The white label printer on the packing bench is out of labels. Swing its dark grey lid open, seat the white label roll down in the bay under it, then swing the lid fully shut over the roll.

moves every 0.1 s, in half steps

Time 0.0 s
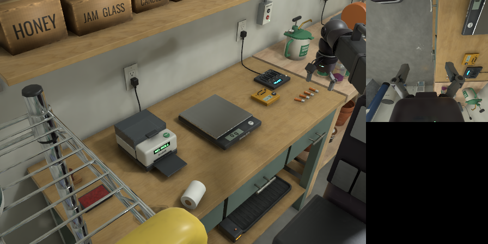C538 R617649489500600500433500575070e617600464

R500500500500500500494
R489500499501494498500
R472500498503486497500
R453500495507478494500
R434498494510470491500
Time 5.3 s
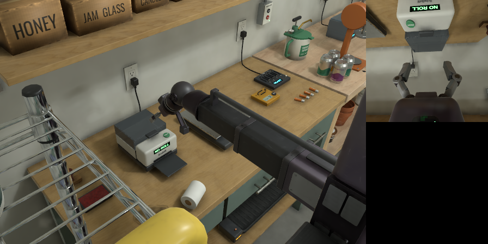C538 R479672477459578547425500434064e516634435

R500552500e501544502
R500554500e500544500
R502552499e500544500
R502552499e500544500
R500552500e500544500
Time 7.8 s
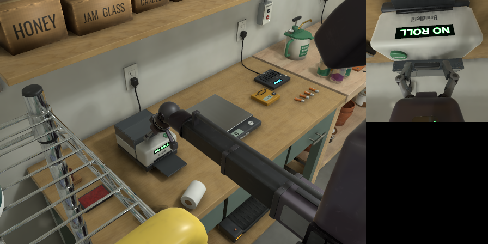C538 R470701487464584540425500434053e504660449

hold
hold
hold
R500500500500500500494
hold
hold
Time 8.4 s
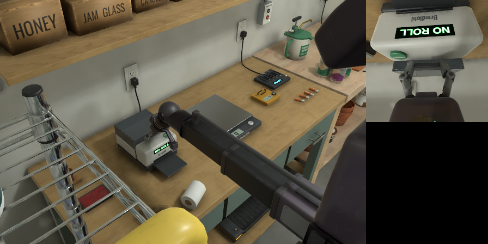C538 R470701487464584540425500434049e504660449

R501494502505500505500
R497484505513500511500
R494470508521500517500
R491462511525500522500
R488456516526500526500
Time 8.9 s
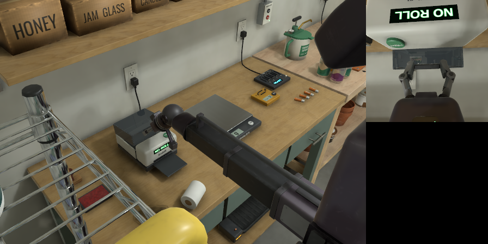C538 R468695489454572553425500434050e507660445

R483452521528500525500
R479448527528500525500
R472448533528500525500
R468448540527502523500
R463452546524502520500
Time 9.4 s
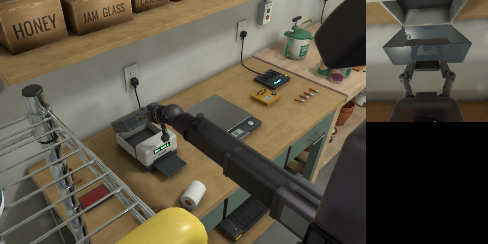C538 R461682497441545567425500434050e507660445

R460458549521500517500
R457464552518500513500
R457474552513502511500
R455480552510502507500
R453488555
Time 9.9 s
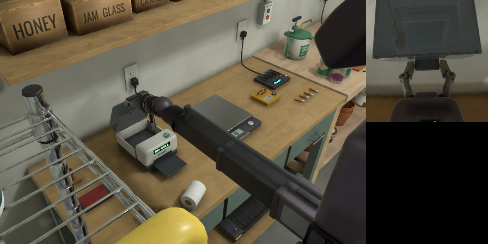C538 R449675511436530571425499433050e498660456

R455494552
R461500546501502498500
R466504541499502496500
R475506530499502496500
R485504519499502498514
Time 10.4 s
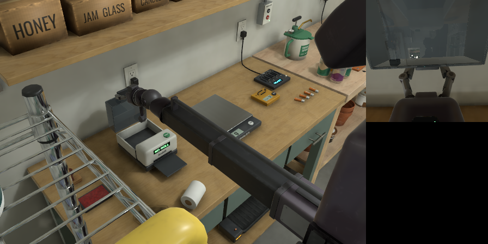C538 R440676521437532570426499433050e488660468

R495502510
R499500502
hold
hold
hold
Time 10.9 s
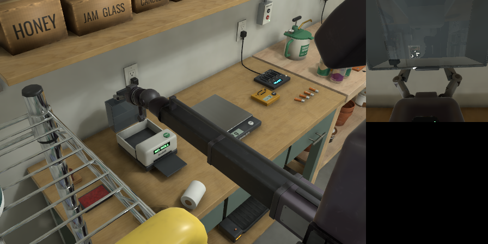C538 R439676522437532571425500434064e487660469

R515500481501498498506
R530502458501494498500
R543506434500486494500
R547512418501476489500
R546516414500470485500
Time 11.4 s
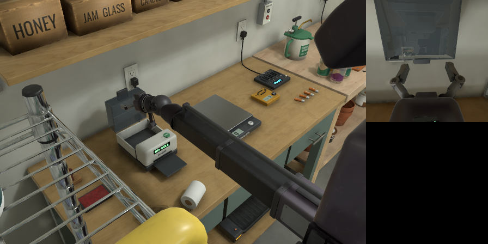C538 R449678507431536563434505425070e497660459

R543518417501468483500
R540518422503466482500
R537518427503466482500
R538520431503468482500
R539520433505468482500
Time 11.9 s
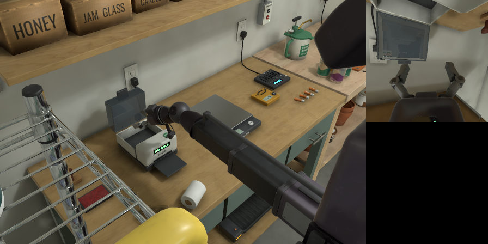C538 R459683486422546541461516409070e513660448

R541518434506466484500
R543516438506466484500
R545518439508468485500
R546518441510468485500
R548516443512468484500
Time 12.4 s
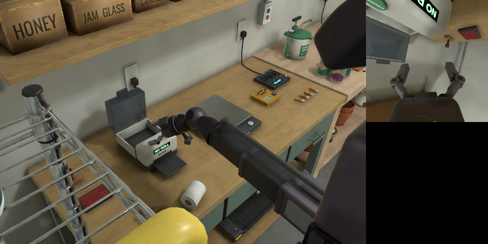C538 R471687469419555521493527404070e525660440

R549514446512468484500
R550514448513468486500
R550514450513468488500
R551514452514468490500
R551512454516468489500
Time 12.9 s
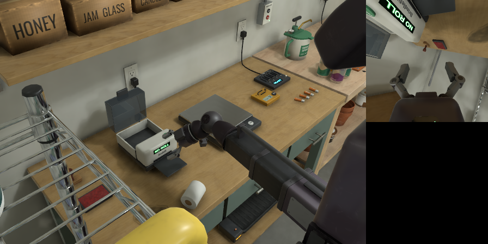C538 R485691456422563505525538411070e537660433

R552510458516468491500
R552510458516468491500
R553508460517468493500
R552506462517468495500
R552506462517468495500
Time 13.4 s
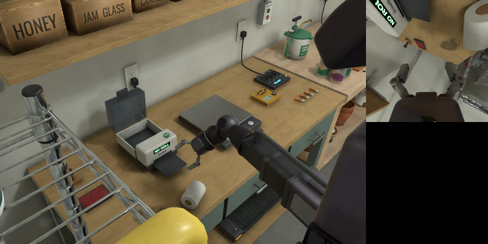C538 R499693445426567493551549430070e548660428

R552506462518468497500
R550502465518468499500
R549502467519470501500
R542502471517474501500
R534500474513478502500
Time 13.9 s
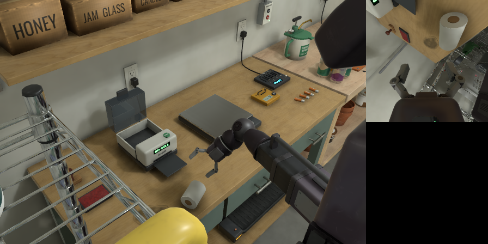C538 R512694436429569485567559455070e558660422

R524500483509484504500
R516500489507488502500
R509500495
hold
R502500499
hold
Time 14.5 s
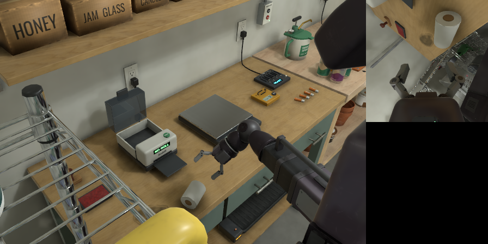C538 R515694434429569483569562463070e562660420

R500500500500498500500
R500498500
R500498500500500500500
hold
R500500500
R500508500e500508500
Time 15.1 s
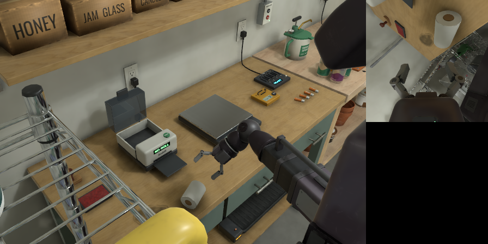C538 R515694434429569482569562463070e562660420

R500524500e500522500
R500540500e500538500
R500554500e498546499
R500560500e496546499
R500554500e498544499
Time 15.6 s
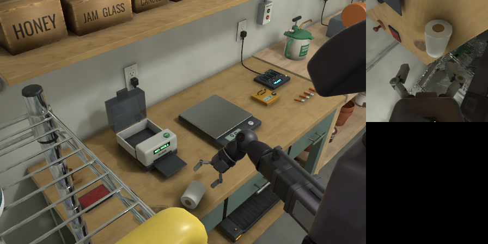C538 R515705433431570483571561463070e561670420

R500552500e500544500
R502552501e500544500
R502544499e502544501
R500530500e504534501
hold
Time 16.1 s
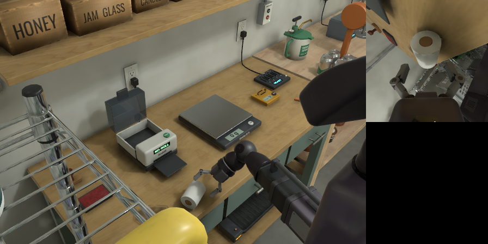C538 R515715434429569482569562463070e562682420

hold
hold
hold
hold
R492508500500502492500
R482516501499506484500
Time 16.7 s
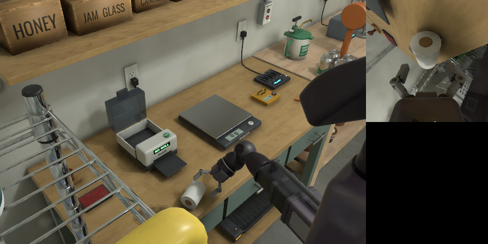C538 R514716434431570483570560463070e560682420

R473524499500508477500
R472528498501508473500
R476528496501508473500
R482524497502506477500
R489518497501504481500
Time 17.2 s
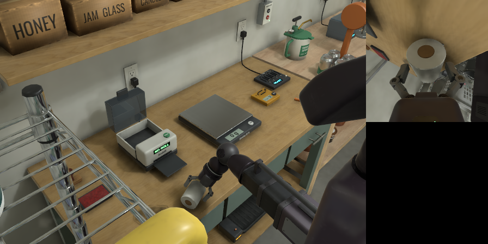C538 R508722433447584487580543458070e548681418

R493512498501504487483
R498506499500502494500
R500502500
hold
hold
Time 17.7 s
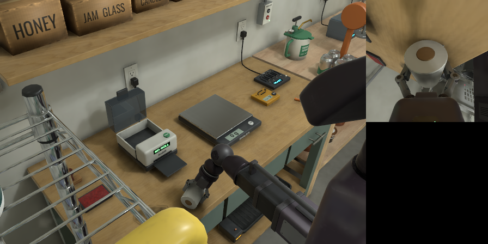C538 R507724433453587488581538456059e545682418

R500498500
R500488500500500500492e498486501
R500472500e498470501
R500456500e500460500
R500444500e504456501
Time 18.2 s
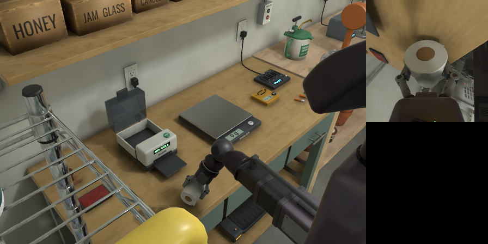C538 R507718433452587488581539456058e545676418

R500442500e504454501
R502444499e504456501
R502444499e502456499
R500446500501500496500e500456500
R500444500e500456500
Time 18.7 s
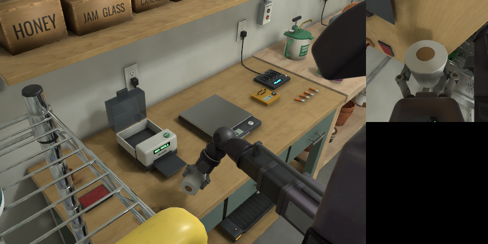C538 R507705433451587488581539456058e545664418

R500444500e500456500
R500446500e500456500
R500452500e498456501
R500466500e496464499
hold
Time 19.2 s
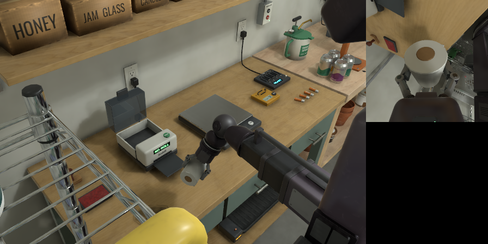C538 R507694432453587488582538457058e545652418

hold
R501500502
hold
R502498499
R499500502
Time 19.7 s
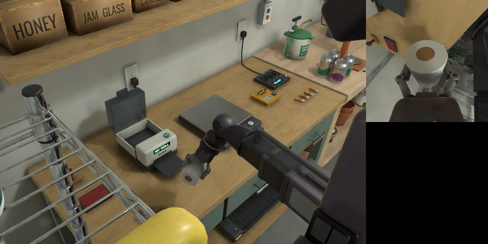C538 R507694433453587488582538457058e545651418

R487500520500504500500
R470500542500508500500
R454500565500510500500
R442500581500512500500
R437500587500514500500
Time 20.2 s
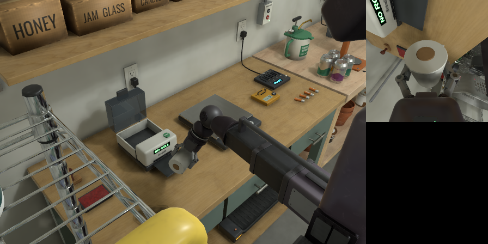C538 R496694448452588492578538450058e536651429

R438500588500516500500
R438500588501516502500
R439500586501514502500
R438498588500514500500
R439498586500514500500
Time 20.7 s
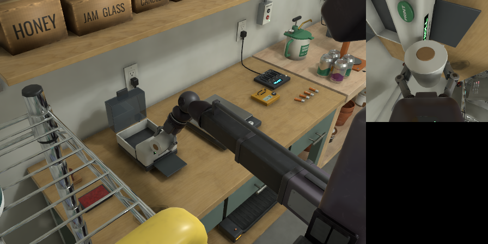C538 R479694471452588499570538439058e519651450

R438498588500512500500
R438500588502512501500
R438500588502512501500
R439500584500512500500
R448498571500510500500
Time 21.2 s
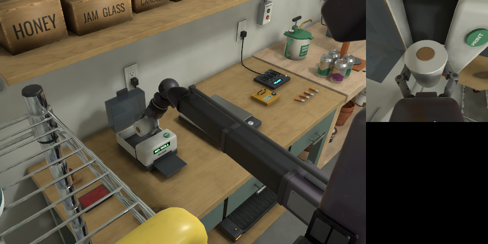C538 R462694494452588504563538432058e503651471

R456498558500506500500
R470498542500504500500
R482498526
R493498510
R499498502
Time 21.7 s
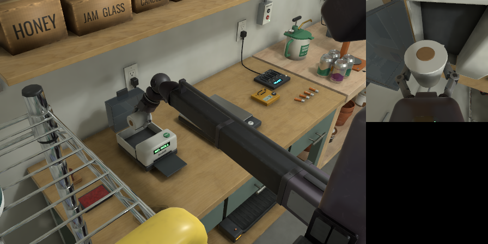C538 R456694503452587505561538431058e495651480

R500498500
hold
R500500500
R500508500e499510498
R500522500e501524498
R502540499e499536498
R502552499e498544499
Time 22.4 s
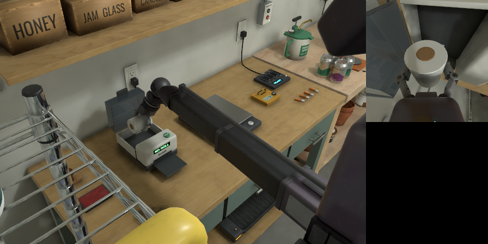C538 R456700503452588505562538431058e495656480

R500558500e496546499
R500554500e496544499
R500552500e500544500
R502552499e500544500
R502552499e500544500
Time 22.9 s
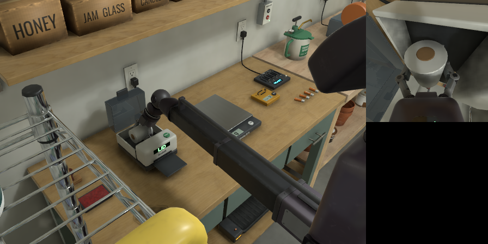C538 R456713502453588505562537431058e494668480

R500542500e506544498
R500526500e504530499
hold
hold
hold
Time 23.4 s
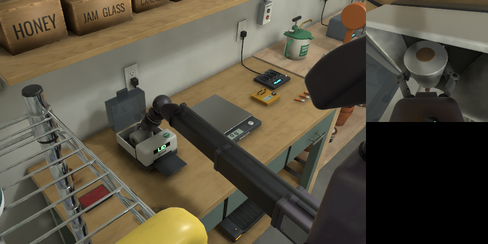C538 R456717502451587506561539431058e495675480

hold
R500504500499500498511
R502504499
hold
hold
hold
